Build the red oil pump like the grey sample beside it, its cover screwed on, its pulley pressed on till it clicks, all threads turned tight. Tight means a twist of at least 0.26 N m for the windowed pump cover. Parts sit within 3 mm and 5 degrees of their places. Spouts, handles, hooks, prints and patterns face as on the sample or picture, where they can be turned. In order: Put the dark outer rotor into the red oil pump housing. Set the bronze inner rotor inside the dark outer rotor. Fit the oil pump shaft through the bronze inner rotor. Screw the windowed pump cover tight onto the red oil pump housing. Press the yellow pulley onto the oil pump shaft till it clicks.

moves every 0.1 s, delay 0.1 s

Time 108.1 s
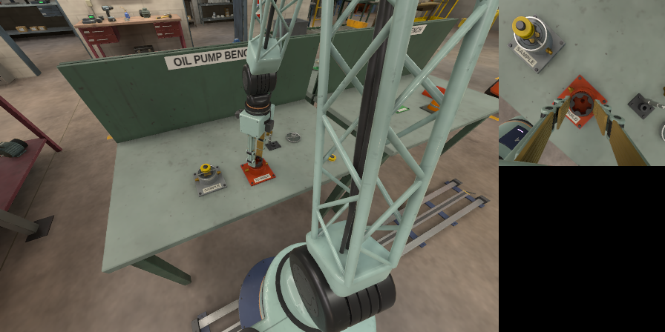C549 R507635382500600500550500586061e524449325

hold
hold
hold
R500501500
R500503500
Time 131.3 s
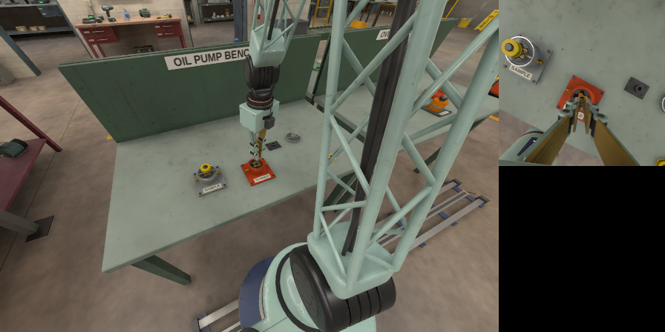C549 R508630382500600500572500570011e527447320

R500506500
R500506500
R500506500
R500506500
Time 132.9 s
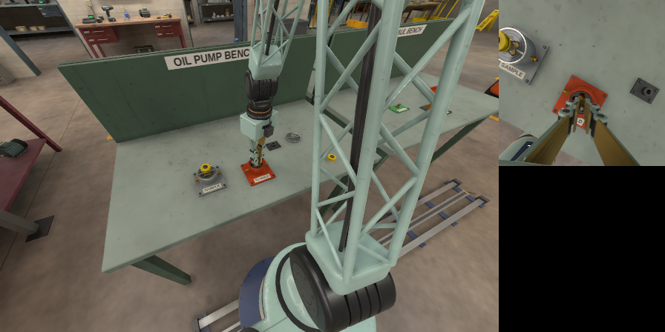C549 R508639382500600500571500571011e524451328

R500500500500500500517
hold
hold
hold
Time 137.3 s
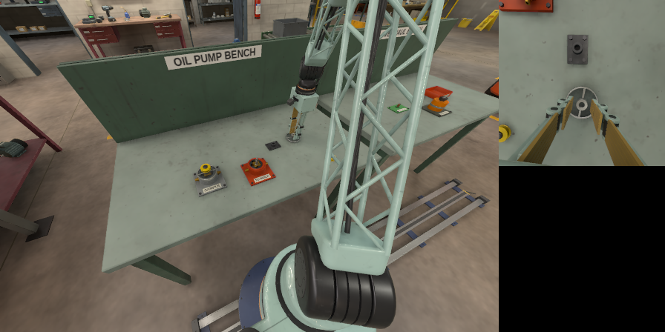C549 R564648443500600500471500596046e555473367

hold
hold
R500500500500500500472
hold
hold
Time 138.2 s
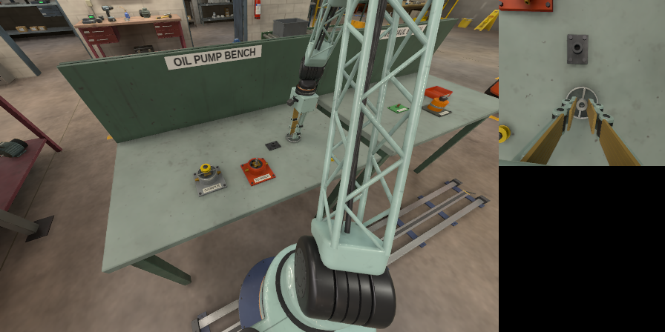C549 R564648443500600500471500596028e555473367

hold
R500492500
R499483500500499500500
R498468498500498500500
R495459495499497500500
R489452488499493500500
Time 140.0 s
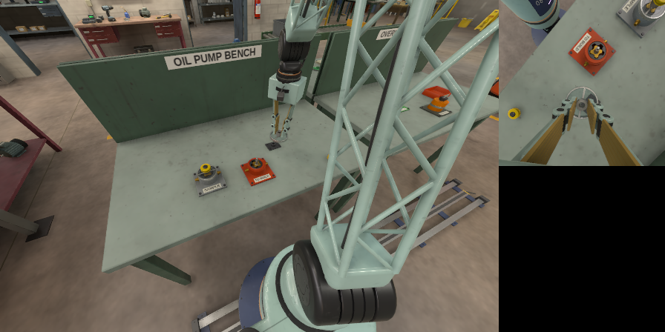C549 R534620411501600501414500551028e539450329

R472500470498480501500
R472500470498481501500
R472501469498481501500
R472502470499481501500
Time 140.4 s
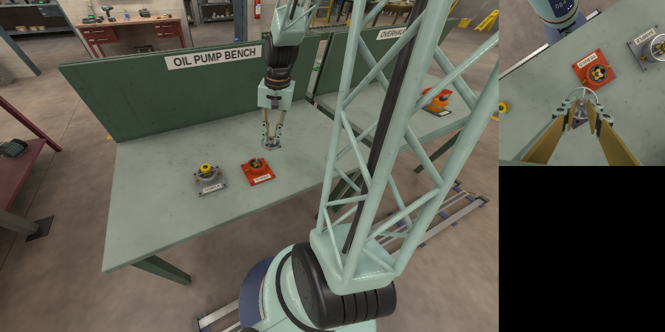C549 R523621398501600501403501525028e534447321

R473504471499481502500
R476506474498483502500
R481508479498486502500
R487510486499491501500
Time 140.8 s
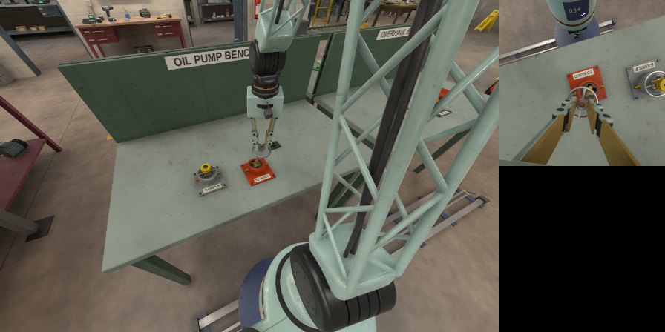C549 R512622386501600501400501498028e530445315

R493510493499495501500
R497507497
hold
hold
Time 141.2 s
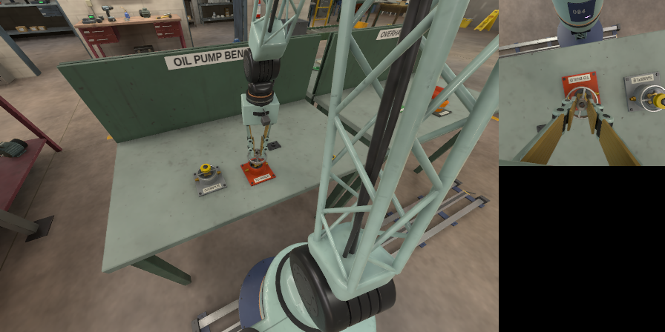C549 R508625382501600500401501489028e528445316

hold
R500505500
R499510500
R499514501
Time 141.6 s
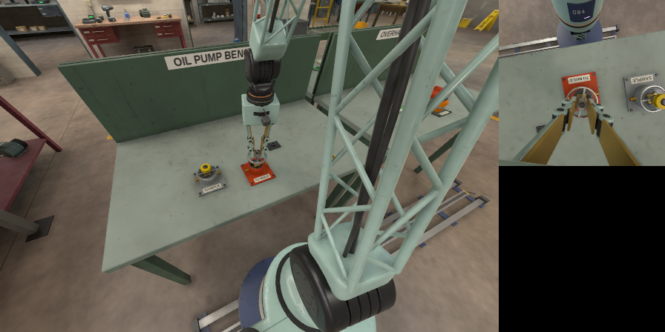C549 R508626382500600500401500489028e528445317

R500514500
R500515500
R500515500
R500512500
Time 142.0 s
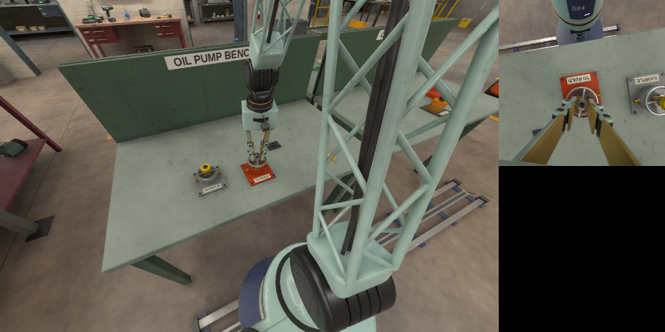C549 R508632382500600500401500489028e526448322

R500508500
R500505500
R500504500
hold
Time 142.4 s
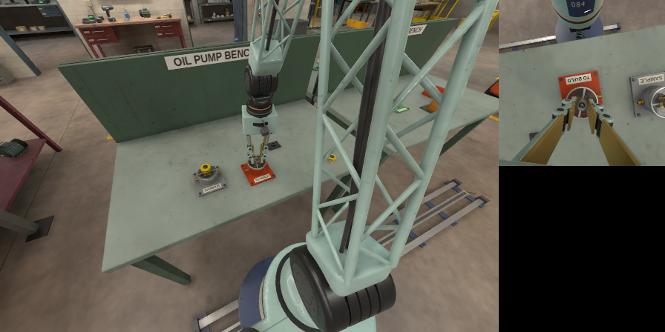C549 R508636382500600500401500489028e525449326

hold
R500501500500511500500
R500501500500523500500
R500501500500534500500
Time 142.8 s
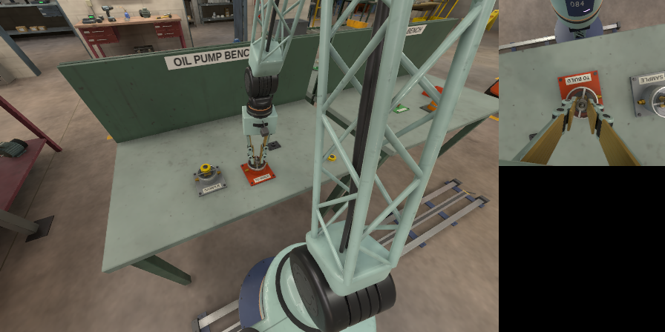C549 R508637382500600500400500494028e525450326

R500501500500539500500
R500501500500542500500
R500501500500543500500
R500501500500544500500
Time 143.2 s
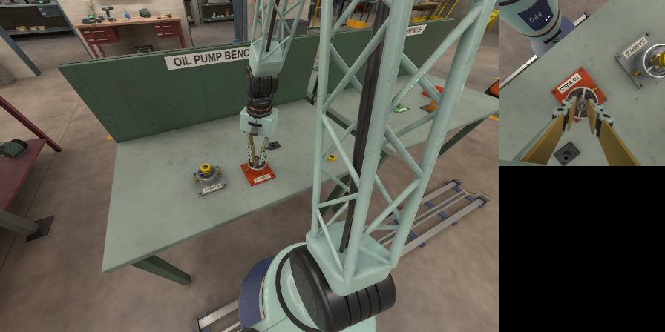C549 R508637382500600500411500545028e525450326

R500501500500544500500
R500501500500544500500
R500501500500544500500
R500501500500544500500
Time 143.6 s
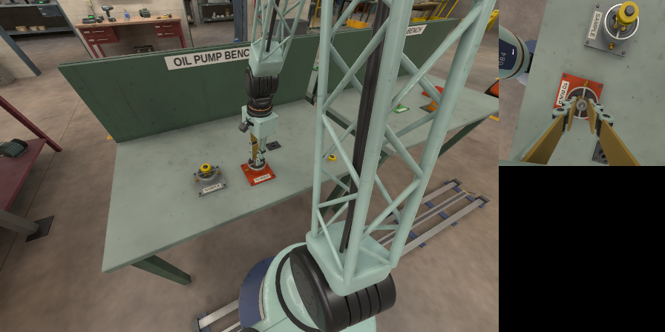C549 R508637382500600500447500585028e525450326

R500501500500544500500
R500501500500544500500
R500501500500544500500
R500501500500544500500
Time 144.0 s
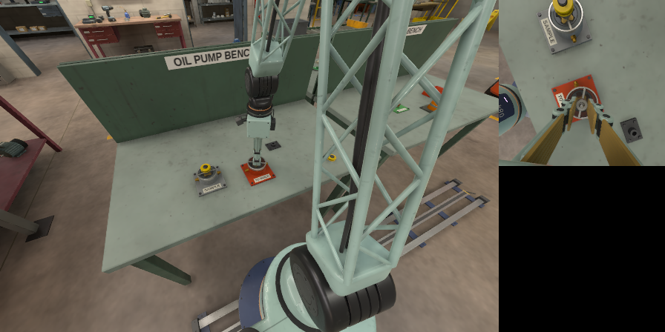C549 R508637382500600500515500599028e525449326

R500501500500544500500
R500501500500544500500
R500501500500544500500
R500501500500544500500
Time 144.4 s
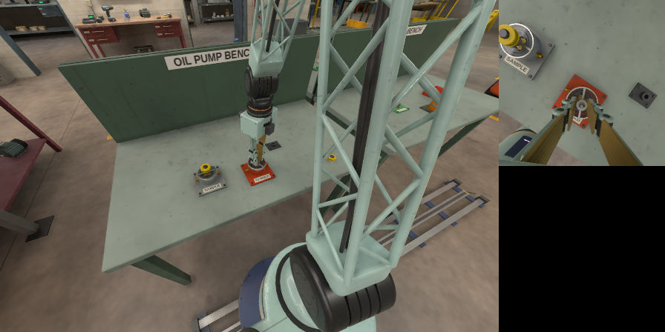C549 R508637382500600500570500571028e525450326

R500501500500544500500
R500501500500544500500
R500500500500544500500
R500500500500544500500
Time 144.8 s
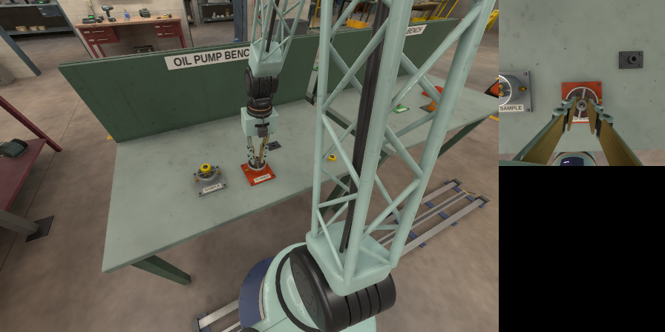C549 R508637382500600500599500517028e525450326

R500500500500544500500
R500500500500544500500
R500500500500543500500
R500500500500543500500
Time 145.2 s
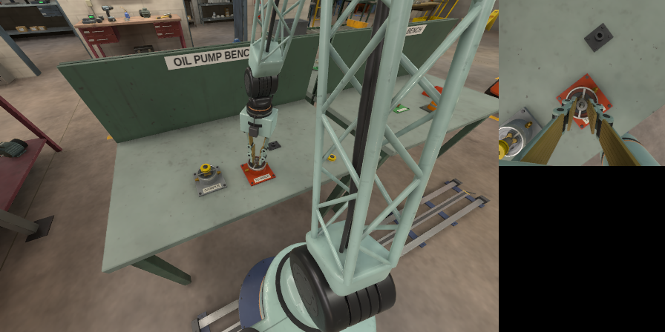C549 R508637382500600500589500455028e525450326

R500500500500543500500
R500500500500543500500
R500500500500543500500
R500500500500543500500
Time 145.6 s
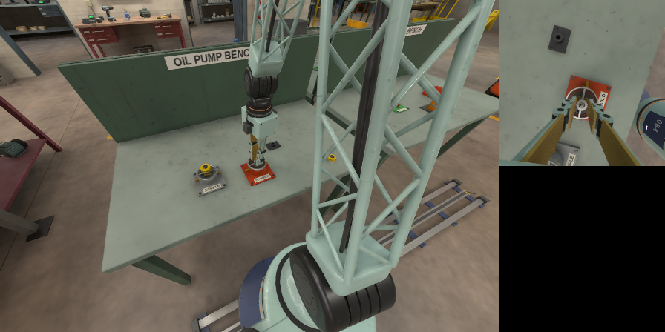C549 R508637382500600500547500412028e525450326

R500500500500543500500
R500500500500543500500
R500500500500544500500
R500500500500544500500
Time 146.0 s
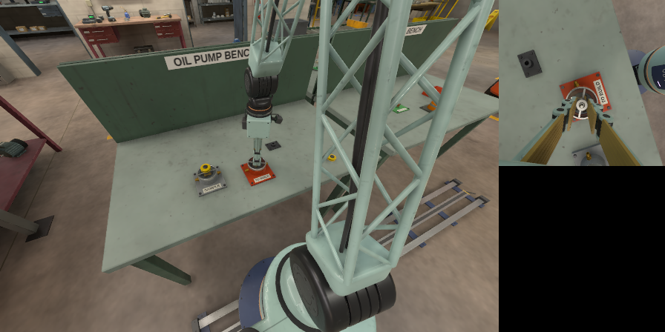C549 R508637382500600500494500400028e525450327

R500500500500543500500
R500500500500542500500
R500500500500538500500
R500500500500531500500
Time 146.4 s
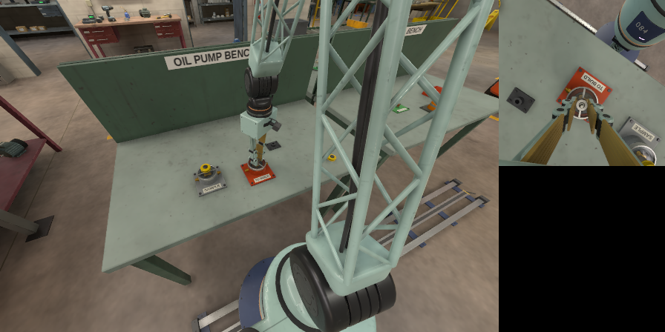C549 R508637382500600500437500422028e525450327

R500500500500521500500
R500500500500514500510
R500500500500507500500
hold
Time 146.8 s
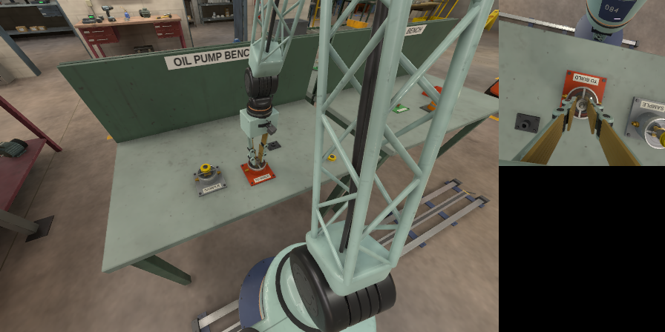C549 R508637382500600500411500455028e525450327

hold
hold
hold
R500500500500489500500
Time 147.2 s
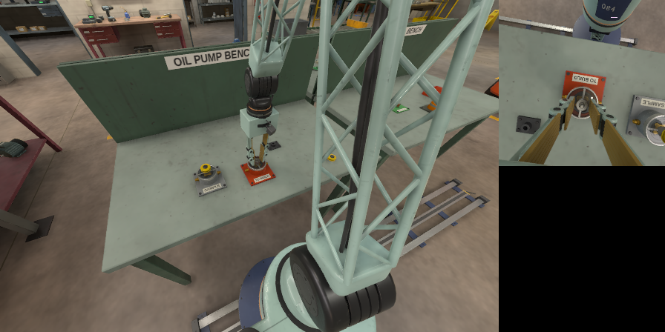C549 R508637382500600500410500457038e525450327

R500500500500477500500
R500500500500467500500
R500500500500461500500
R500500500500458500500
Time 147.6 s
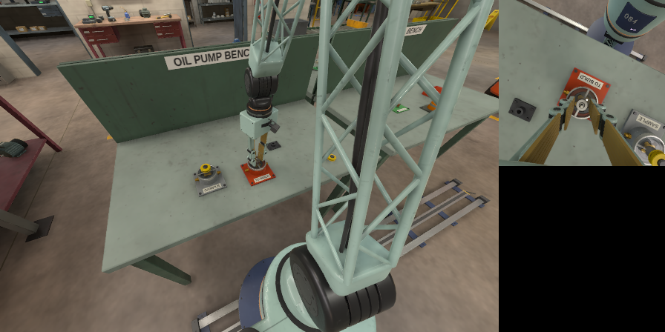C549 R508637382500600500425500434038e525450327

R500500500500458500500
R500500500500458500500
R500500500500458500500
R500500500500458500500
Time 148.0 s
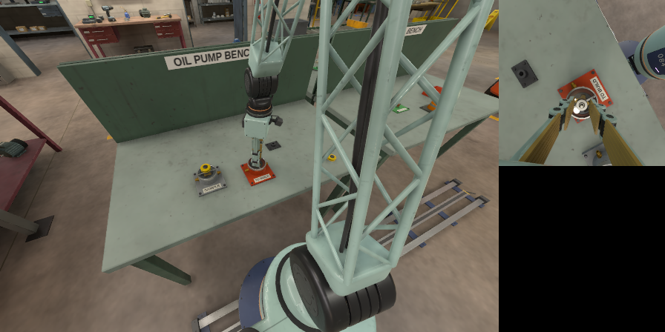C549 R508637382500600500484500401038e525450327

R500500500500458500500
R500500500500458500500
R500500500500458500500
R500500500500459500500
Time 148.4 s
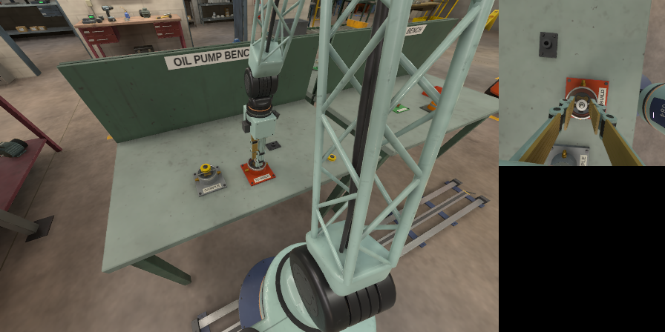C549 R508637382500600500536500407038e525450327

R500500500500459500500
R500500500500458500500
R500500500500458500500
R500500500500458500500
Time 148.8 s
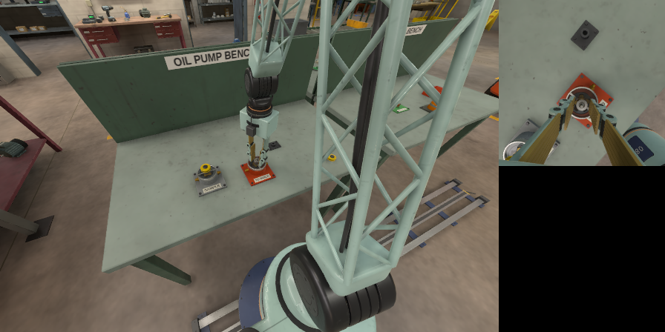C549 R508637382500600500582500443038e525450327

R500500500500458500500
R500500500500458500500
R500500500500459500500
R500500500500458500500
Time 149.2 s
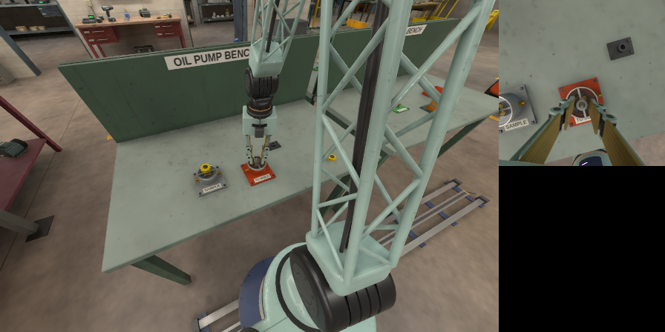C549 R508637382500600500600500500038e525450327

R500500500500458500500
R500500500500458500500
R500500500500458499500
R500500500500458499500
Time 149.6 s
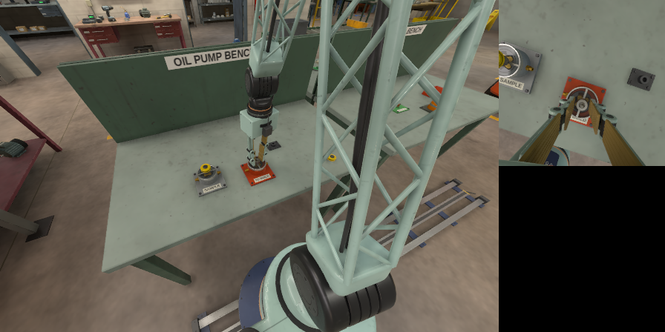C549 R508637382500600500578500563038e525450327

R500500500500459500500
R500500501500459500500
R500500500500458500500
R499500500500458500500
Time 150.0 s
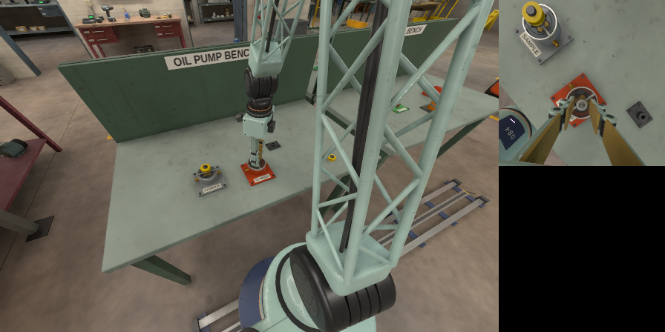C549 R508637382500600500529500596038e525450327

R500500500500458500500
R500500500500458500500
R500500500500458500500
R500500500500458500500
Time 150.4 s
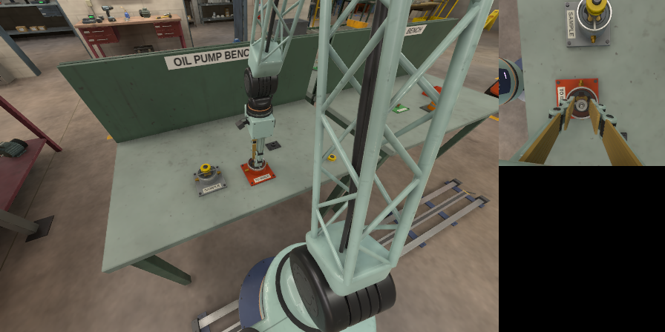C549 R508637382500600500476500597038e524450327

R500500500500458500500
R500500500500458500500
R500500500500459500500
R500500500500459500500
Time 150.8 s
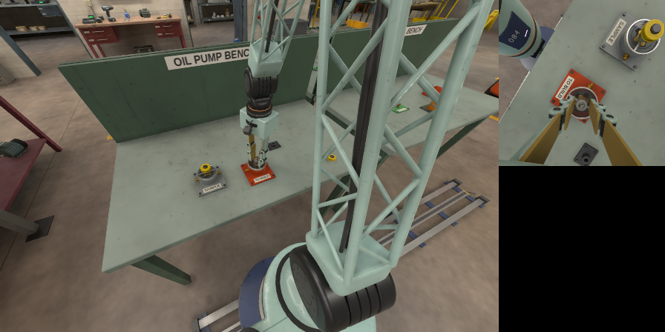C549 R508637382500600500425500566038e524450327

R500500500500458500500
R500500500500461500500
R500500500500467500500
R500500500500476500500
